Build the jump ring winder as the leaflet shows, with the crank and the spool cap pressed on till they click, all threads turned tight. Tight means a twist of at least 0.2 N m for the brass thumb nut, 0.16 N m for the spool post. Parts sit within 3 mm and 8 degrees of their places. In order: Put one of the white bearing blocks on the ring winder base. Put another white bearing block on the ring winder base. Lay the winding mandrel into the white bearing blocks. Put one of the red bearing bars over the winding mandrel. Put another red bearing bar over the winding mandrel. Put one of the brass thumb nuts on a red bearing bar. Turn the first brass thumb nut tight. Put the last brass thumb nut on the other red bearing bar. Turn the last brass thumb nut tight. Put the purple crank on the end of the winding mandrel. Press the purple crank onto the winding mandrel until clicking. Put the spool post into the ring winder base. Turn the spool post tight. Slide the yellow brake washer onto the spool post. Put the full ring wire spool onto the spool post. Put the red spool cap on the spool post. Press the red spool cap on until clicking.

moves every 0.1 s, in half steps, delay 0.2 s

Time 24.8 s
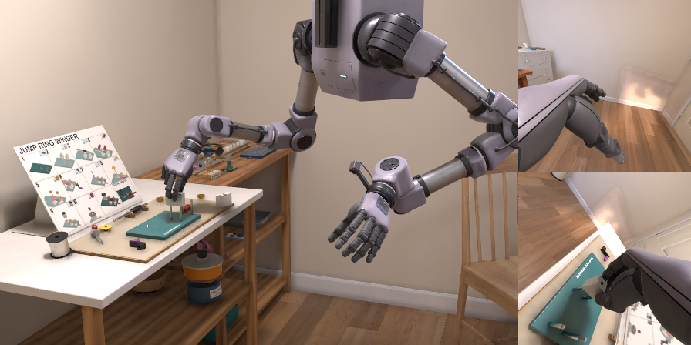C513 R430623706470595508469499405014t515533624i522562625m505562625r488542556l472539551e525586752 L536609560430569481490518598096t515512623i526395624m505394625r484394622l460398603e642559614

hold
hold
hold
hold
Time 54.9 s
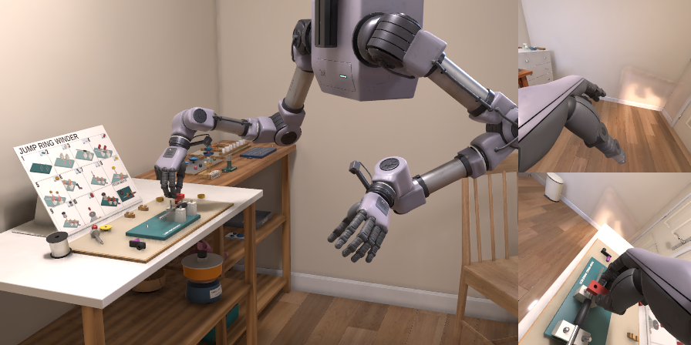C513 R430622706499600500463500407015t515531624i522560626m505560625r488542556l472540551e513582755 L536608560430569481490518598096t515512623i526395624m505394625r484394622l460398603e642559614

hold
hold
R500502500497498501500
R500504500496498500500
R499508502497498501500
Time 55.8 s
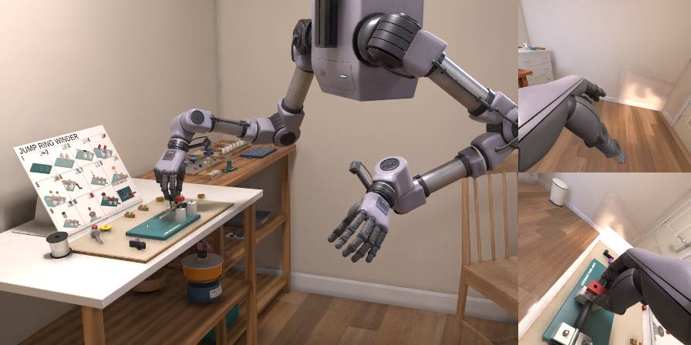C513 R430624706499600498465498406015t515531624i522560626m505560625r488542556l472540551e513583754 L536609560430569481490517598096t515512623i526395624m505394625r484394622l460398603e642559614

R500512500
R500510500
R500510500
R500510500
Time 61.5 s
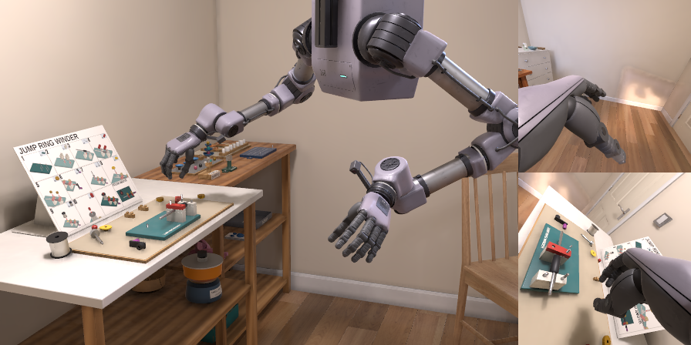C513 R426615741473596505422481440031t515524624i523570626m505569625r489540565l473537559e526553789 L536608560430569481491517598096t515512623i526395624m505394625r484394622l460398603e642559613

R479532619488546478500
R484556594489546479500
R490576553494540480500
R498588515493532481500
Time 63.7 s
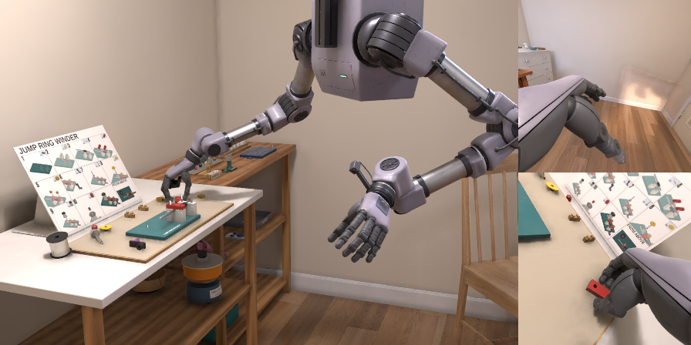C513 R422643770499600500401499488029t515524624i522568625m505569625r489540566l473538559e523567778 L536609560430569481490518598096t515512623i526395624m505394625r484394622l460398603e642559614

Rt500504500i500497500m500496500
Ri500497500m500496500
Rt500504500i500496500m500496500
Rt500499500i500501500m500498500
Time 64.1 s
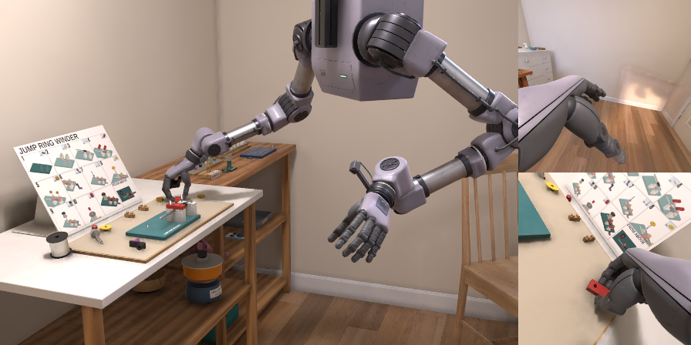C513 R422643770499600500401499488019t515529624i522563625m505563625r489540566l473538559e523567778 L536609560430569481490518598096t515512623i526395624m505394625r484394622l460398603e642559614

Rt501507498i500498499m500498499r500500499l500500499
Rt502516495i500494498m500494497r500500497l500500498
R500496500t502522493i499491497m500491496l500500497
R500472500502496501500t502519494i499490497r500500497
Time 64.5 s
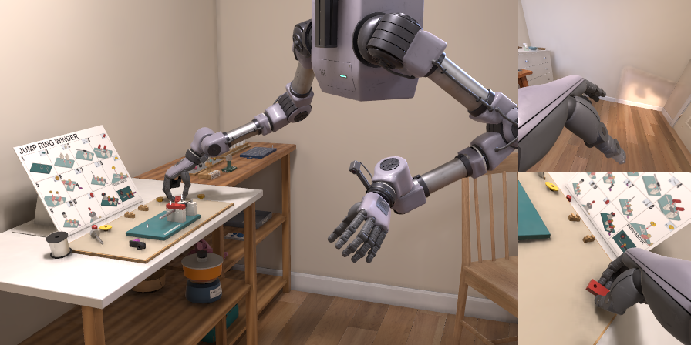C513 R422643770499600500401499488017t515530624i522562625m505562625r489540566l473538559e523567778 L536609560430569481490518598096t515512623i526395624m505394625r484394622l460398603e642559614

R502444501503490507500t502519494i499489497m500490496r500500497l500500498
R504416493508476514500l500500498
R510402476509460523500r500500497l500500498
R521414437513452525500m500491496l500500498
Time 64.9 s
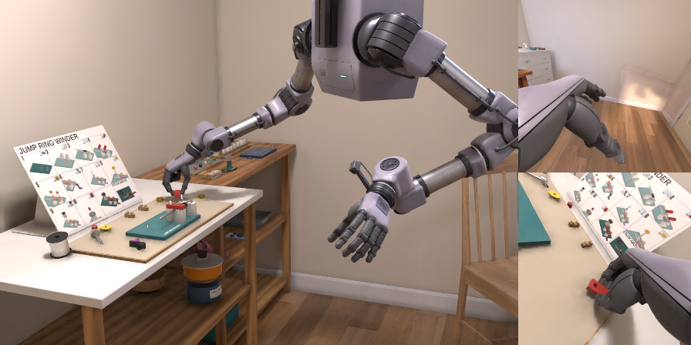C513 R422636770496600501401496484015t515532624i522562625m505561625r489540561l473538556e523562782 L536608560430569481491517598096t515512623i526395624m505394625r484394622l460398603e642559614

R532438404514450523500r500501497l500501498
R538464384516448520500
R536480390515448514500
R523490411510454499500r500501498l500501498
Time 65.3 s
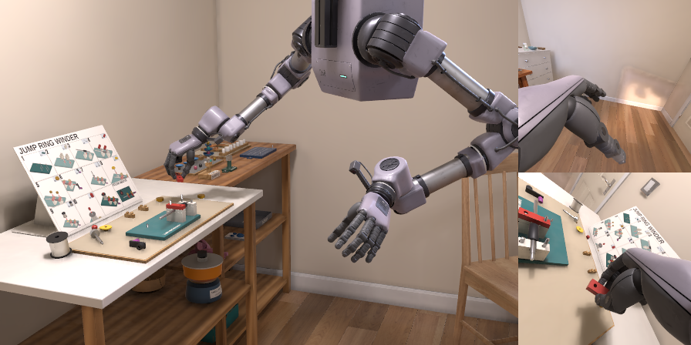C513 R426620756478597507414484451015t515532624i522562625m505561625r488541558l473538553e523541795 L536609560430569481491517598096t515512623i526395624m505394625r484394622l460398603e642559614

R516496434503458483500
R510500443503458473500
R514506440501452468500
R519512422496442465500
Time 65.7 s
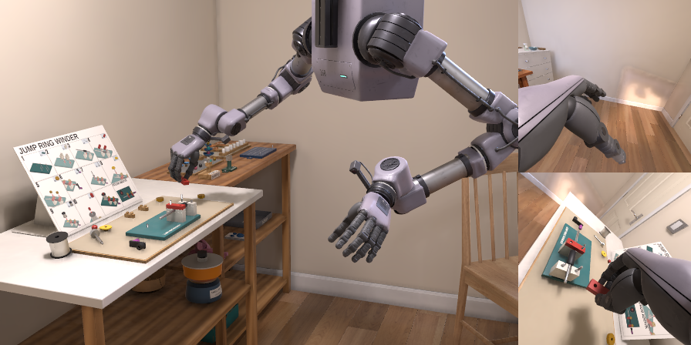C513 R431618739479598506434490426015t515532624i522562625m505561625r488542556l472539551e524545793 L536608560430569481490518598096t515512623i526395624m505394625r484394622l460398603e642559614

R519516425494452472500
R514520440495472482500
R509518470498490492500
hold
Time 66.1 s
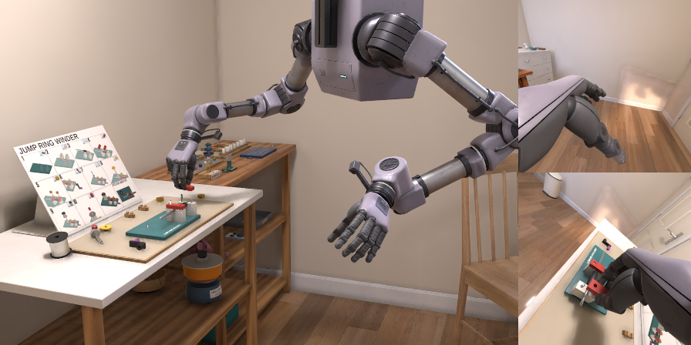C513 R436621724497600500461499408015t515532624i522562625m505561625r488542556l472539551e517560783 L536608560430569481490518598096t515512623i526395624m505394625r484394622l460398603e642559614

hold
hold
R500502500
R499502502497496498500
R498504503495492497500
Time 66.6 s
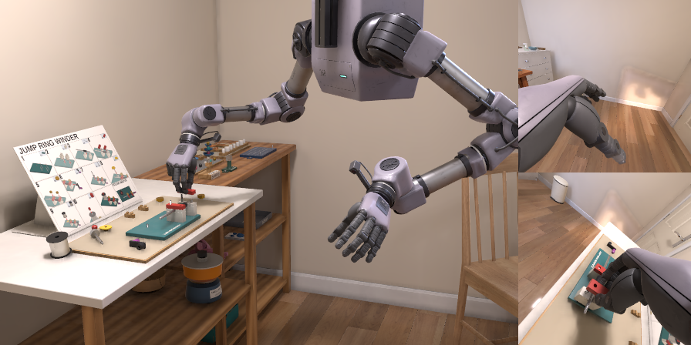C513 R436622722500600500464500407015t515532624i522562625m505561625r488542556l472539551e517567777 L536609560430569481490518598096t515512623i526395624m505394625r484394622l460398603e642559614

R497506505495494497500
R499508502
R501510498
R500512500
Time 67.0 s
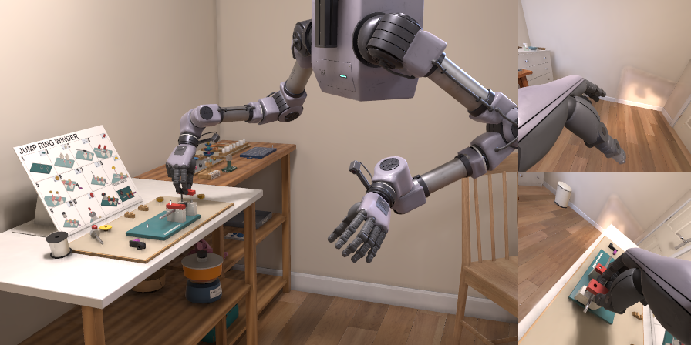C513 R436623723501600497467498406015t515532624i522562625m505561625r488542556l472539551e516566777 L536609560430569481490517598096t515512623i526395624m505394625r484394622l460398603e642559614

R500512500
R500510500
R500510500
R500512500
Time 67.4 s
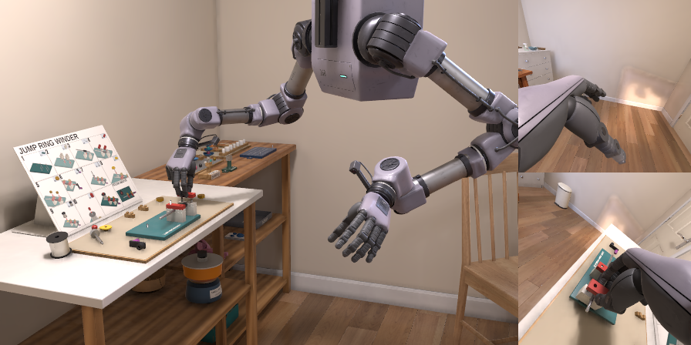C513 R436626723502600497467498406015t515532624i522562625m505561625r488542556l472539551e516568775 L536609560430569481490518598096t515512623i526395624m505394625r484394622l460398603e642559614

R500512500
R500512500
R500510500t501519493r500501500l500501500
R500510500
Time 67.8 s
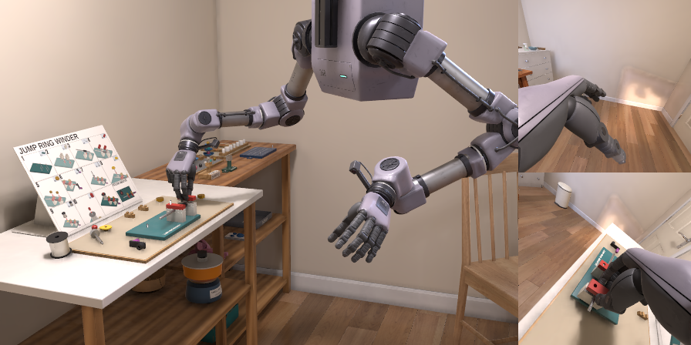C513 R436628722502600497467498406015t515532624i522562625m505561625r488542556l472539551e517570774 L536609560430569481490518598096t515512623i526395624m505394625r484394622l460398603e642559614

hold
hold
R501506503t502517495i499492497m500492497
Rt501507498i500497499m500497499
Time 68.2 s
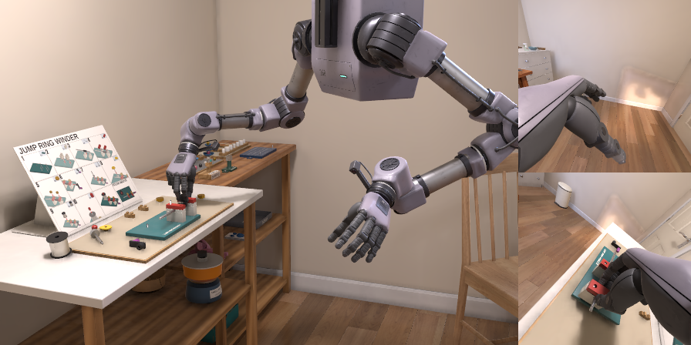C513 R436629722502600497467497406015t514532624i522561625m505561625r488543556l472540551e517571773 L536608560430569481490517598096t515512623i526395624m505394625r484394622l460398603e642559614

Rt500499500i500501500m500501500
R501502503
R501500503m500501500
R500494500t500500499i500501500m500501500
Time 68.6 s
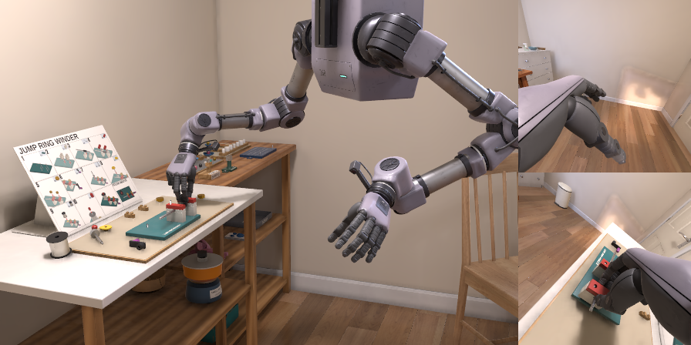C513 R436630722501600496467497406017t514530624i522561625m505562625r488543556l472540551e517571773 L536609560430569481490517598096t515512623i526395624m505394625r484394622l460398603e642559614

R500472500t500498500i500503500m500502500
R499448502t500495500i501506500m500505500r500499502l500499502
R499432502m500505500r500499505l500499504
R500434500r500499505l501498505
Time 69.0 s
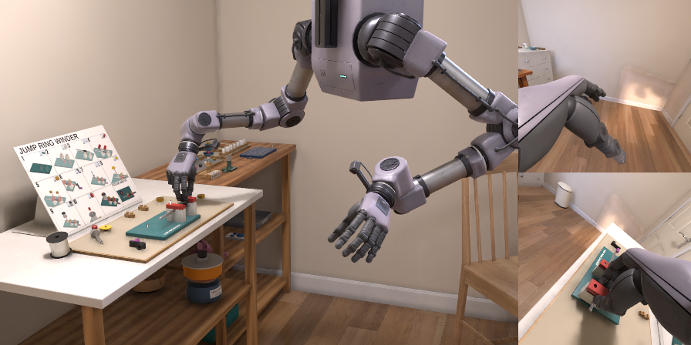C513 R436628722502600497467497406020t514529624i522564625m505564625r488543556l472540551e517569774 L536608560430569481490518598096t515512623i526395624m505394625r484394622l460398603e642559614

R501458498t501499500r500499505l500498505
R501482498r500499505l500499504
R503498499r500499504l500500503
Rr500499503
